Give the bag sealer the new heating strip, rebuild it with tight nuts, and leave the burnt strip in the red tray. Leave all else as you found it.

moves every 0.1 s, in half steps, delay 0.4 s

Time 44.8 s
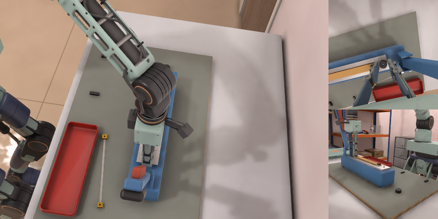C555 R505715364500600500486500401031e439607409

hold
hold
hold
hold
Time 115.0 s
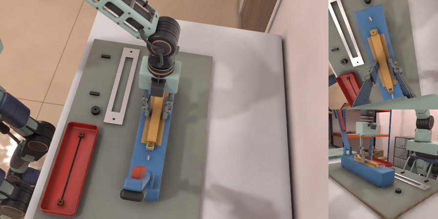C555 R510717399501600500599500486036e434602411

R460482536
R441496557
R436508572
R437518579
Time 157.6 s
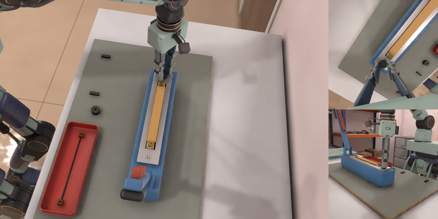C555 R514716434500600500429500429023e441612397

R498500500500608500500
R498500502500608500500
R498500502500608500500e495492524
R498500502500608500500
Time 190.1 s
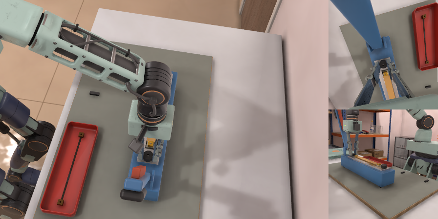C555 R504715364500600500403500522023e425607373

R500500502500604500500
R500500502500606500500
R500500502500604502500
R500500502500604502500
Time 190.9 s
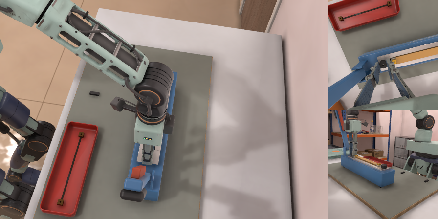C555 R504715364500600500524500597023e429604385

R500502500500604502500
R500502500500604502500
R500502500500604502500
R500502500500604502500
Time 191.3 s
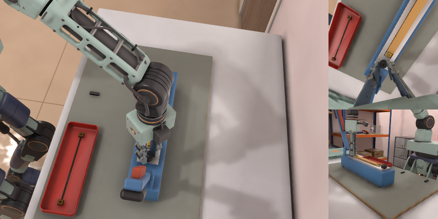C555 R504715364501600500586499552023e431603390

R500502500500604502500
R500502500500604502500
R500502500500604502500
R500502500500600502500
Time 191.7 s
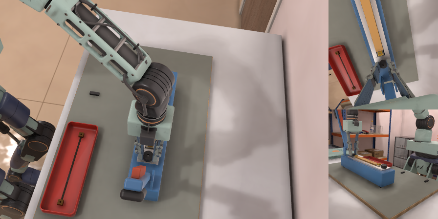C555 R504715364501600500597499476023e433603396

R500502500500572502500
R500502500500540502510
R500502500500516502508
hold
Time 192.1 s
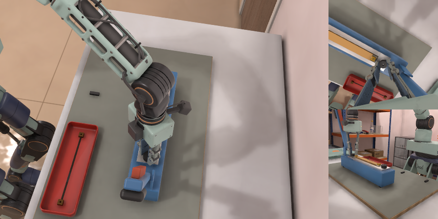C555 R504715364501600500552500414023e436604402

hold
R500498500500500500500
hold
R500500500
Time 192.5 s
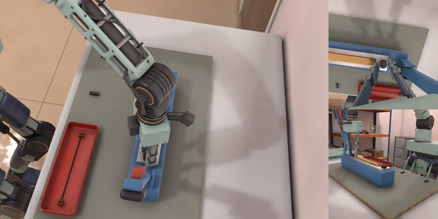C555 R505716364500600500526500404031e437606405

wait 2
R500498500500456500500
R500496500500412500500e486490471
R500494500500394498500
R500496498500394498500
R500496500500394500500
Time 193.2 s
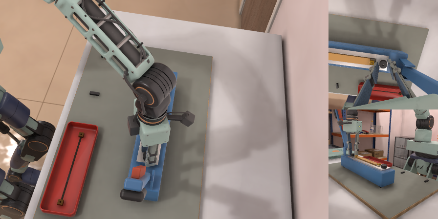C555 R504716364500600500530500405031e437606405

R500496500500392500500
R500496500502396500500
R500496500502396500500
R500496500500394500500
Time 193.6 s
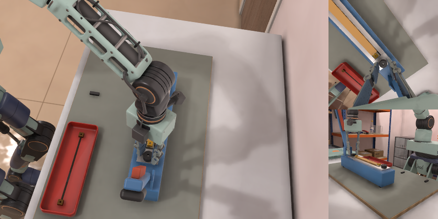C555 R504715364500600500589499454031e434603399

R498498500500394500500
R500498502500392500500
R500500500500394500500
R500500500500396500500
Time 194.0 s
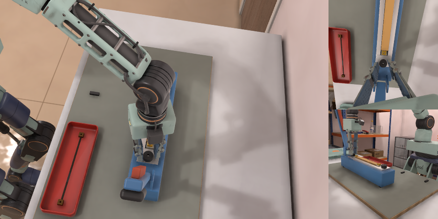C555 R505714364500600500595500531031e432603394

R500500500500396500500
R500500500500396500500
R500502500502394500500
R500502500502396500500e490510465
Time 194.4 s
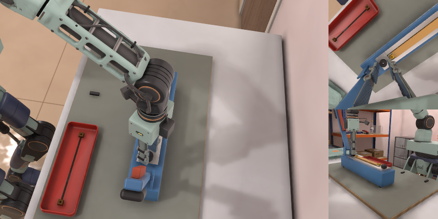C555 R504713364500600500543500590031e430603388

R500500500500396500500
R500500500500394500500
R500502502500396500500
R500504500500396500500
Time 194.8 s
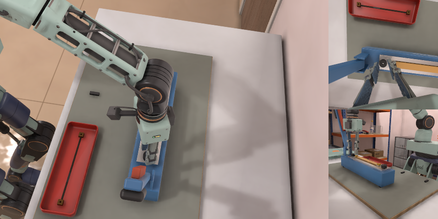C555 R504714364500600500466500594031e428604383

R500504500500396500500
R500504500500392500500
R500504500500394500500
R500504500500394500500
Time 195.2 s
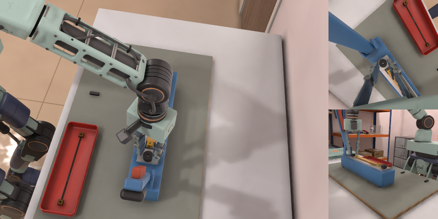C555 R504714364500600500409500541031e426606376

R500504500500396500500e492520467
R500504500500396500500
R500504498500404500500
R502502500500438500500
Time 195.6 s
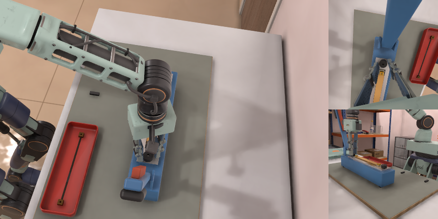C555 R504715364500600500407500462031e424608371

hold
hold
R498500500500500500486
hold
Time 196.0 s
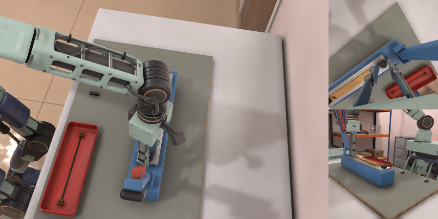C555 R504716364500600500456500410031e422612364

R500500500
hold
hold
R500500500500500500492
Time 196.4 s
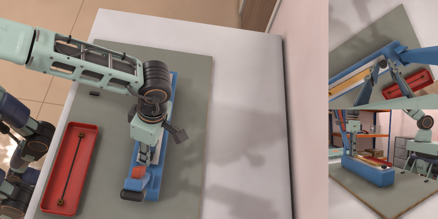C555 R504716364500600500460500408027e422613364

hold
hold
R500500500500544500490
R500500500500588500500
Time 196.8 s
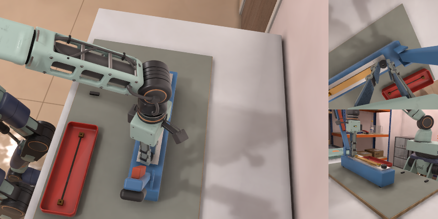C555 R504716364500600500460500408023e422613364

R500500500500602500500
R500500500500604500500
R500502500500604500500
R500502500500604500500
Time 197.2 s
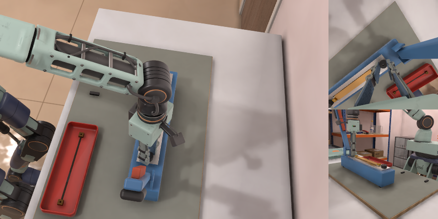C555 R504716364500600500440500420023e422612365

R500502500500604500500
R500502500500604500500
R500502500500602500500e507490520
R500502500500606500500
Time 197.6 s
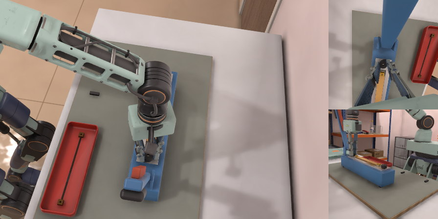C555 R504716364500600500401500485023e424609371

R500502500500604500500
R500502500498604500500
R500502500498604500500
R500502500500604500500
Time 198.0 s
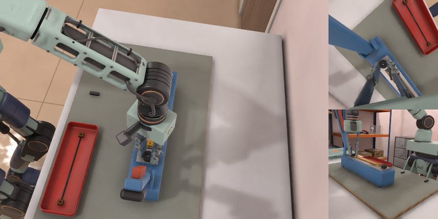C555 R504716364500600500419500559023e426606376

R500502500500604500500
R500502500500602502500
R500502500500602502500
R500502500500604500500
